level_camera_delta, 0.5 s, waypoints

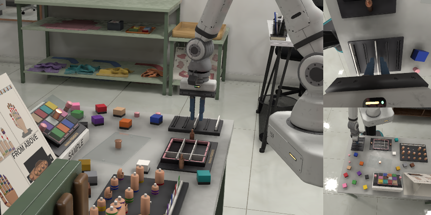R 128 580 1631, 0 100 0, -98 0 20, 16. Camera 606, 1 32 95, 100 -3 0

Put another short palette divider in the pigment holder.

R500507500500500500497
